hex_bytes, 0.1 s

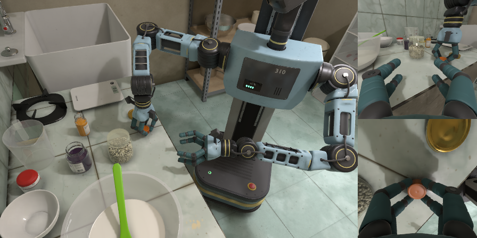R -108 715 664, -1 100 0, 59 1 81, 16, tips 19 -17 129, 19 15 129, -19 14 129, -19 -15 129. L 41 660 529, -99 11 8, 8 0 100, 64, tips 19 40 131, 19 -40 131, -19 -40 131, -19 40 131. Camera 731, 3 70 71, 100 -4 0

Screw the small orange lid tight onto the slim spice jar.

84A7DA7738007FF772FDA8008008008008008008008008008008008008008008008008008006B4800800800800800800800800800800800800
